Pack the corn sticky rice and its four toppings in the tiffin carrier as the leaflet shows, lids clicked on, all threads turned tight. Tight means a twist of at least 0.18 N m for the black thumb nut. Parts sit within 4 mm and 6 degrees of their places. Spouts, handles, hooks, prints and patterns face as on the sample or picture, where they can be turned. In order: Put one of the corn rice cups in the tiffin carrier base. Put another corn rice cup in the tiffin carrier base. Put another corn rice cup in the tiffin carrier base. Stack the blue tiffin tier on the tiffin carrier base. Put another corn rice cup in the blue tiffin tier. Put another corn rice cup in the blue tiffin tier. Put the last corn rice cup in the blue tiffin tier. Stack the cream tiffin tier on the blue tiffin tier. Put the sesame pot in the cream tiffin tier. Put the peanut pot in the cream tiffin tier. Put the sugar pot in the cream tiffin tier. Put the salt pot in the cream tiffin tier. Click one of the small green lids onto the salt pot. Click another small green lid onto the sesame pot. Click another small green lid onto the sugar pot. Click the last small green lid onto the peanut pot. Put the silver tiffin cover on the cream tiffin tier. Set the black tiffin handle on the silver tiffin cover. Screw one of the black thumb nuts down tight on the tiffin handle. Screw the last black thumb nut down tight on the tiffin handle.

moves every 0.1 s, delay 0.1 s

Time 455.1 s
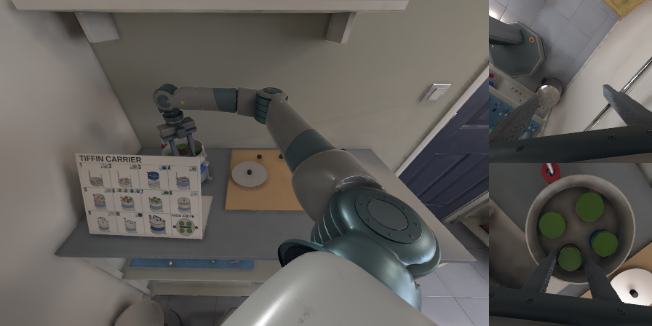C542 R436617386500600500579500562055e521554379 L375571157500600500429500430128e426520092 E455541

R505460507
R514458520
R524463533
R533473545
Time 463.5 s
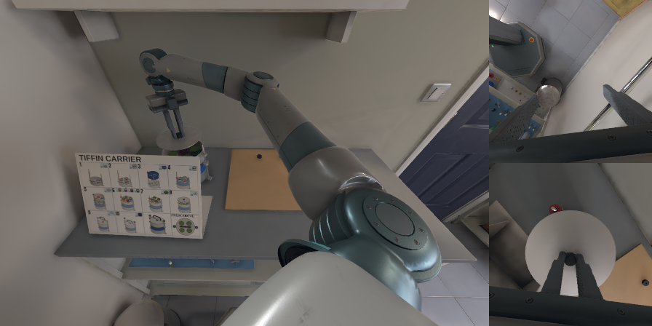C542 R430595397500600500575500567021e511542376 L375570157500600500429500430128e426520092 E455541

R502534500
R501530500
R502523499
R501517499
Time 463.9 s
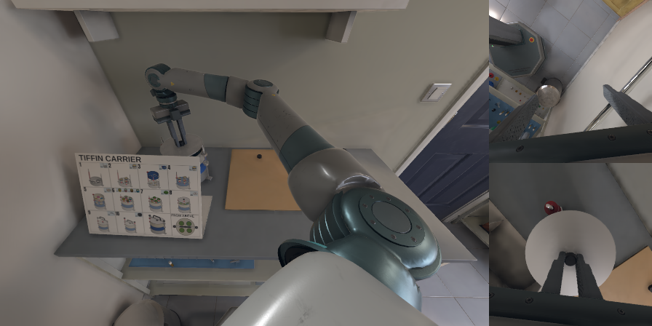C542 R430605397500600500575500567021e512548377 L375570157500600500429500430128e426520092 E455541

R502512499
hold
R501501500500500500513
hold
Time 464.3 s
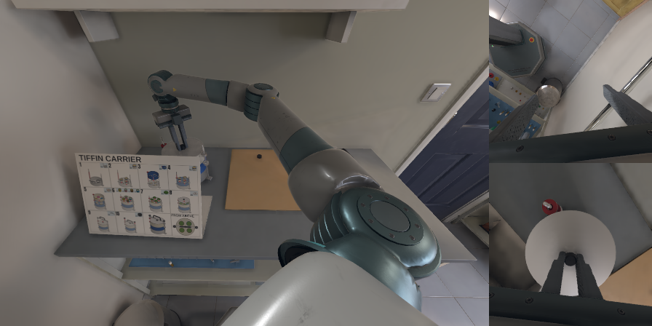C542 R430609397500600500575500567021e513550378 L375570157500600500429500430128e426520092 E455541

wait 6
R502500500
hold
hold
R502493500
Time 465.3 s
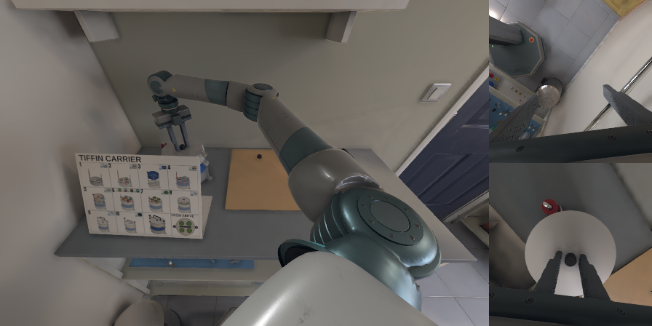C542 R430610397500600500575500567034e513550377 L375570157500600500429500430128e426520092 E455541

R502485500
R503469500
R507457500
R519452500500502500500
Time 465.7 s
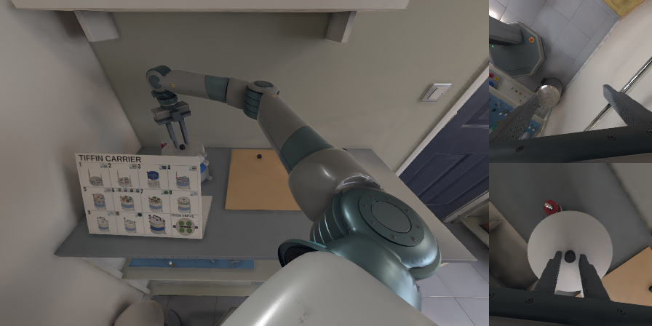C542 R431604397500600500575500567034e513548377 L375570157500600500429500430128e426520092 E455541

R535458501500503500500
R552474502500505500500
R564491503500505500500e561496508
R570504503500506500500e567504507
